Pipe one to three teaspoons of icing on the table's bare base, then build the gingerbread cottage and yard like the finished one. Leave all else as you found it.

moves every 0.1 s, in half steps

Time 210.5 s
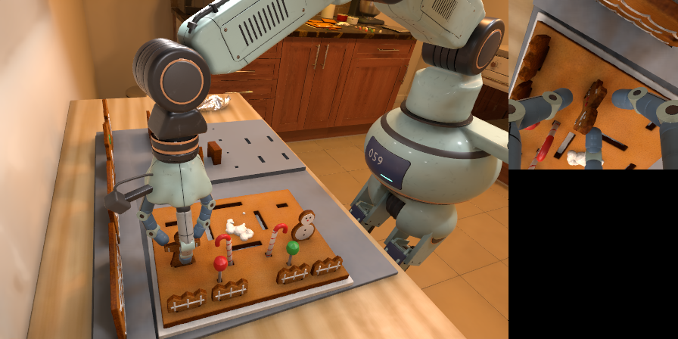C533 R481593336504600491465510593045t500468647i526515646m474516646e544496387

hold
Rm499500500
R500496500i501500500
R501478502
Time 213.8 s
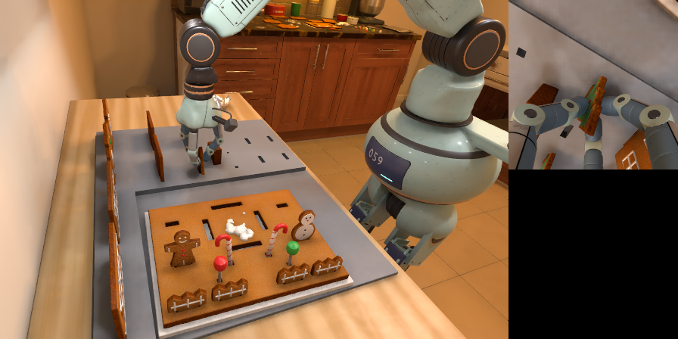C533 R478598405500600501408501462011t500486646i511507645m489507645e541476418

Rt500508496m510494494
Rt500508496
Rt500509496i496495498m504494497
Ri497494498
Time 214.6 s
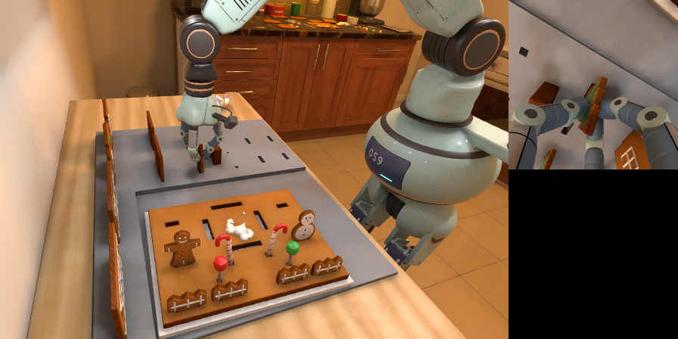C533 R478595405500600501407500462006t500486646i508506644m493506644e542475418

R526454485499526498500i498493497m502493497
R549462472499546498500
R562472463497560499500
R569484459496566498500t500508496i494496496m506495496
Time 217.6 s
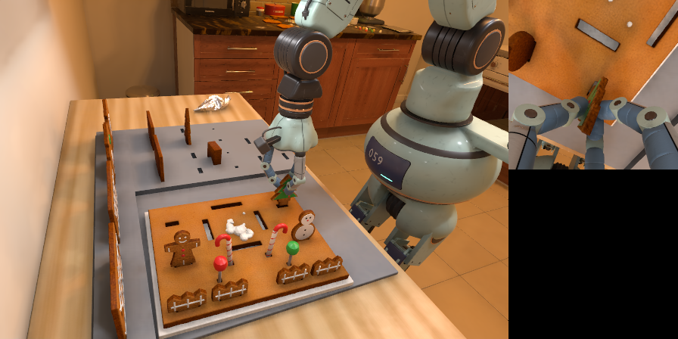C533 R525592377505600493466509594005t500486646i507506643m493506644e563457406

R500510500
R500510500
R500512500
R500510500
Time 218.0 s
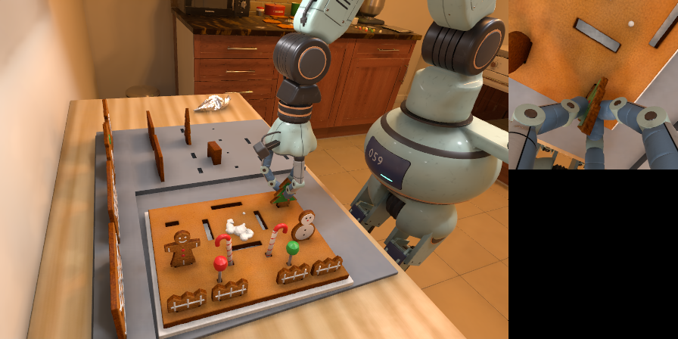C533 R525595377505600493467509594005t500486646i507506643m493506644e562458405

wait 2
Rt500506497i496496497m504496497
Rt500502499i499499499m501499499
Rt500499500i501501500m499501500
Rt500497500i503502500m497502500
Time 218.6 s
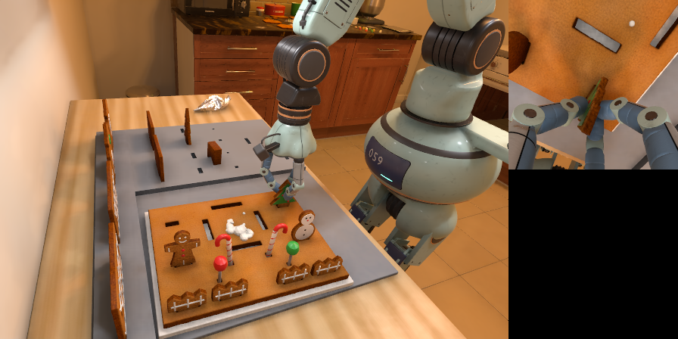C533 R525595377505600493467509594006t500486646i507506643m493506644e562458405

Rt500495500i505502500m495502500
Rt500483500i517508502m482509502
Rt500485501i516508503
Ri514507502
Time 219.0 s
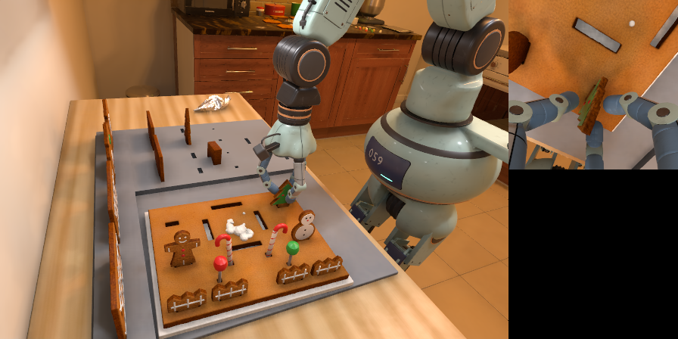C533 R525595377505600493467509594034t500472646i520512645m480513645e562458405

Rt500497500i507503501m493503501
hold
hold
Ri501500501
R500496500
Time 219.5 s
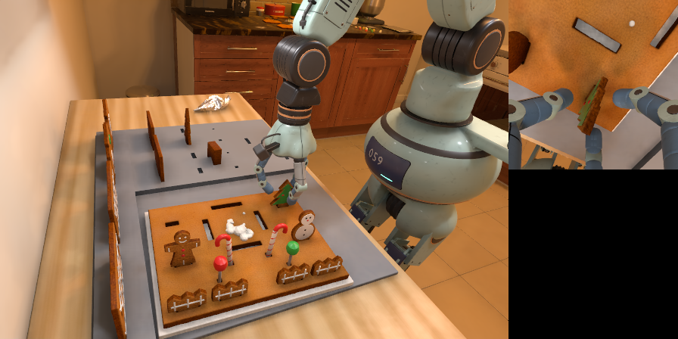C533 R525595377505600493467509594045t500469646i526515646m474516646e562458405

R498478501
R496456505500498500500
R485440517500488500500
R469434533501476502500
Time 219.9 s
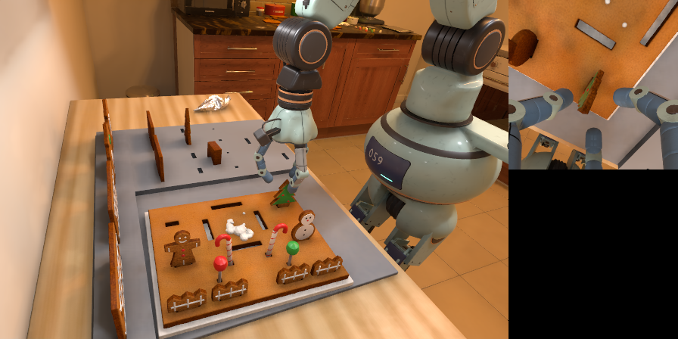C533 R524587379505600493463509592046t500469646i527515647m474516646e566454408

R448446552501460504500
R431464569501448504500
R420480578502440503500
R418488582503436505500
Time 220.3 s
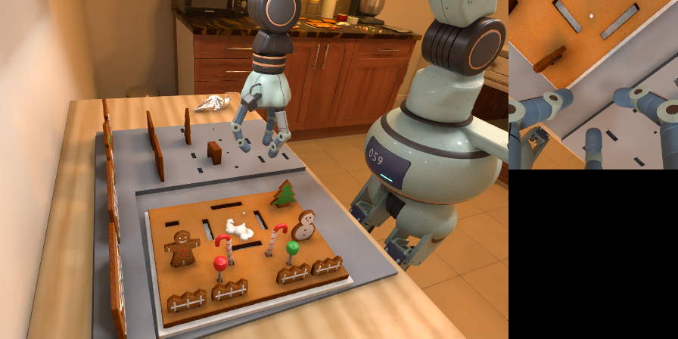C533 R510578393504600494432507573046t500469646i527515647m474516646e564452416

R416490586502434506500
R416488586502434506500
R415488584503434505500
R416490586503434505500
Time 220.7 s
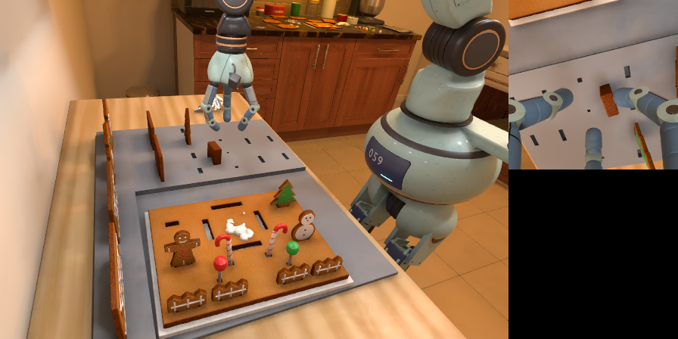C533 R491575411503600497405504531046t500469646i527515647m474516646e556457424

R417492585503436505500
R416490583503436505500
R422494577502438503500
R430500571504444502500
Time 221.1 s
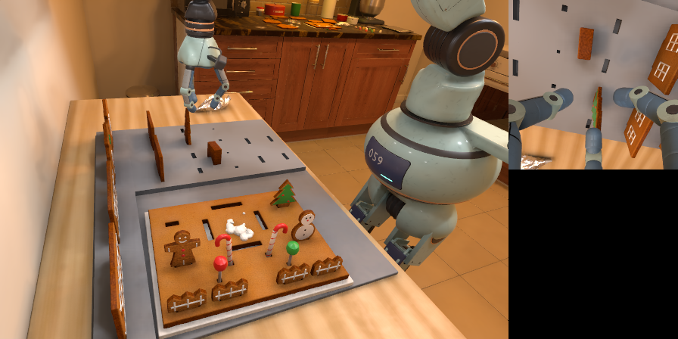C533 R473574429501600498401501484046t500469646i527515647m474516646e547466432

R448512552504458502500
R468518531502474503500
R486514515
R496504505501498502500
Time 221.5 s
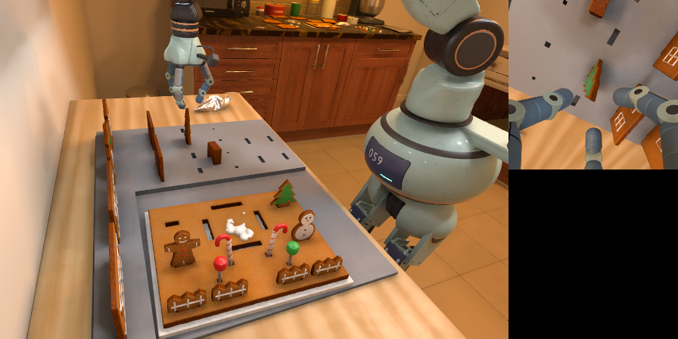C533 R465576437500600500407500463046t500469646i527515647m474516646e542472435

hold
hold
R499524498t500505500i494497499m504497500
R498552497501500497500t500511500i489494499m509494500
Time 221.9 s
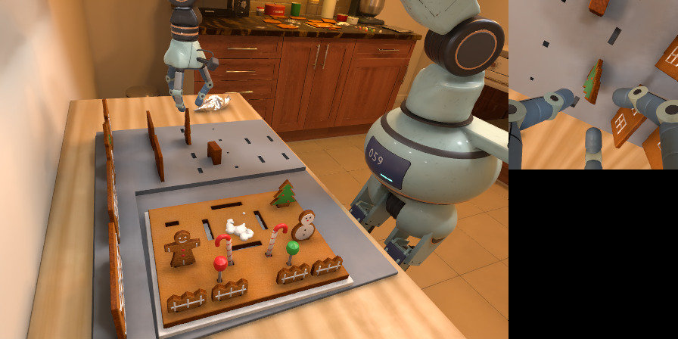C533 R465580437500600500407501463042t500471646i525514647m475515646e541473435

R499572498t500511500i489494500m509494500
R497574499t500512500i490494500m510494500
R500558500m507496500
R500534500t500503499i496498498m505498498
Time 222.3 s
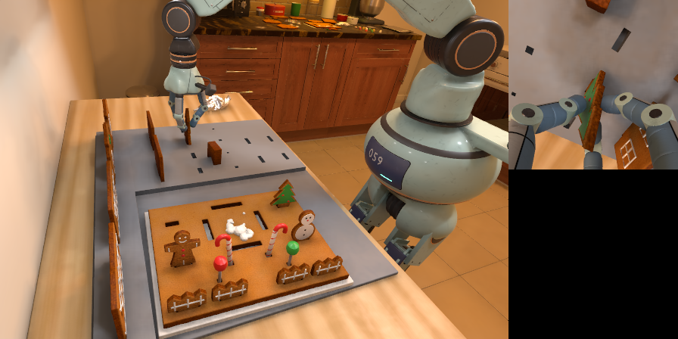C533 R464594437501600501407502463017t500484646i514508647m485508646e536481435

R502514499t500504500i496498500m503498500
Rt500502499i498499499m502499499
R500500500t500505498i494496497m506496497
Rt500508496i490494494m510494494
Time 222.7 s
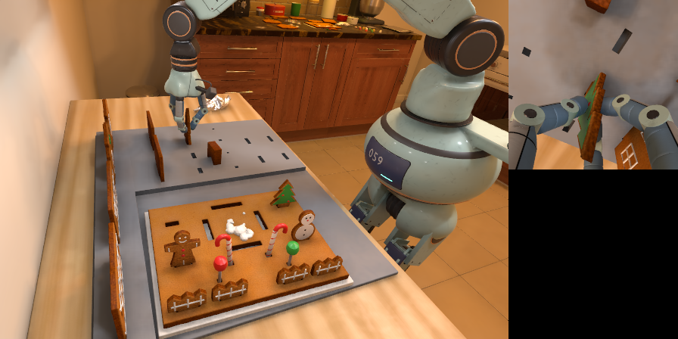C533 R464595437501600501407501463011t500486646i511507645m489507645e535482435

Rt500509496i490494494m510494494
Ri493494496m507495497
Rt500509496i496494497m504495498
Rm503495498
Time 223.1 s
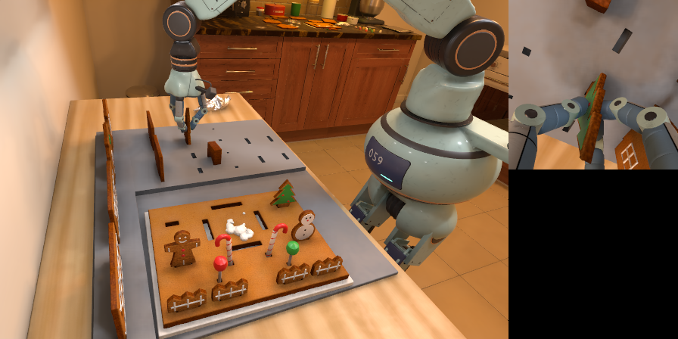C533 R464595437501600501407501463006t500487646i507506644m492506644e535482435

Rm503494498
hold
R500496500
R501476497500502500500t500508496i494495496m506495496
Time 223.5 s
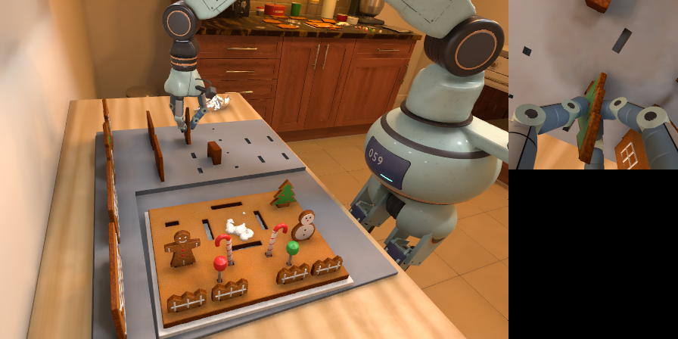C533 R465594437501600501407501463006t500487646i507506644m492506644e536482435

R502456489500506500500
R505454458500524500500
R509464424497544499500
R508476398497558499500
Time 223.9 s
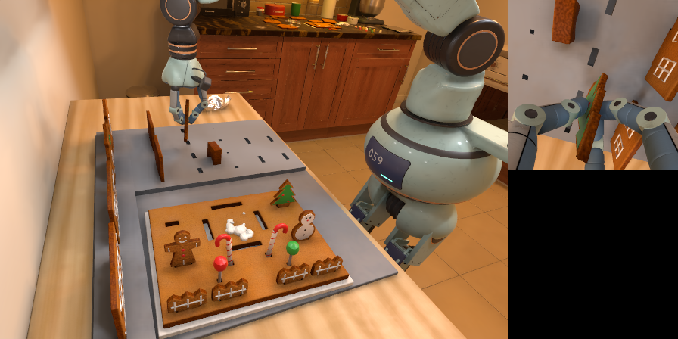C533 R466585425501600499401501486006t500487646i507506644m493506644e539477431

R510490387496566498500
R512496378496570498500
R511498377496572498500
R512498378496570498500
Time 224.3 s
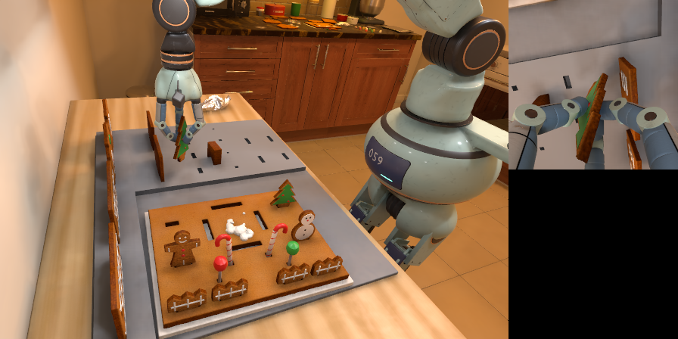C533 R468584399502600497407503537006t500487646i507506644m493506644e540477419

R512498378495570496500
R511498377497572495500
R510498380497572495500
R512500386498568497500
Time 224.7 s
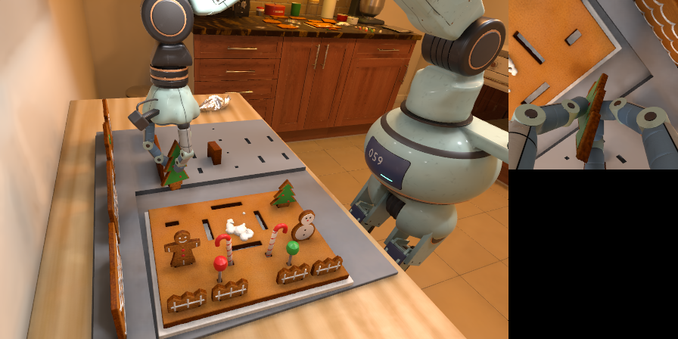C533 R471584372503600494439507579005t500487646i507506644m493506644e541481407

R512506400498560497500
R507516425498544497500
R503522454496526498500
R500516478497514499500
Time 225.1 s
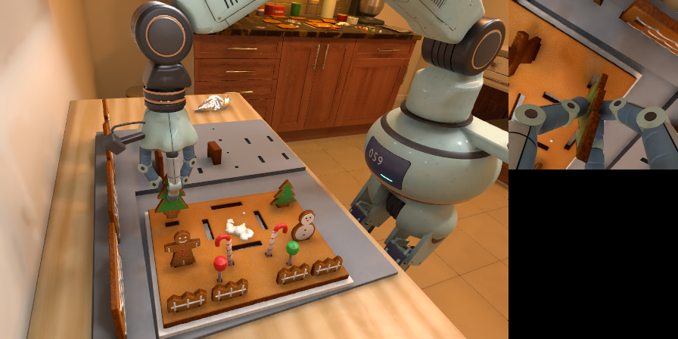C533 R473587358503600492465508593005t500487646i507506644m493506644e541487399

R499504496
hold
hold
R500504500502500499500
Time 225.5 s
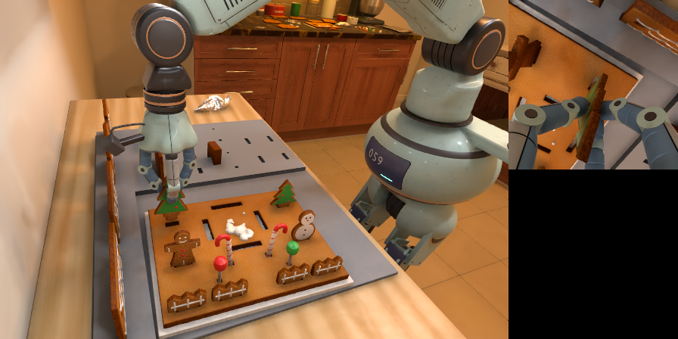C533 R473587358503600492466508594005t500487646i507506644m493506644e541488398

R499506498504500495500
R499508498
R499510498
hold
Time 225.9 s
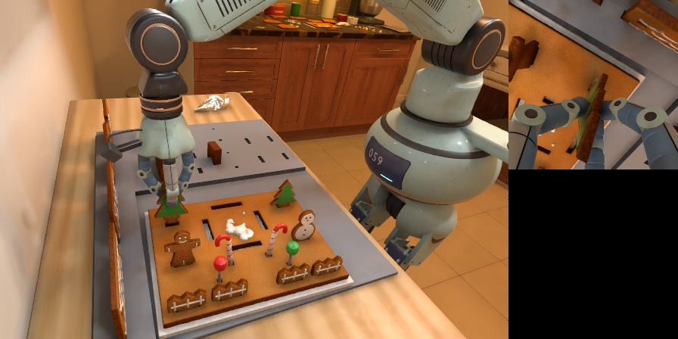C533 R473589357505600494466508594005t500487646i507506644m493506644e540491397

hold
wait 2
R498502501
R498504501
R500506500
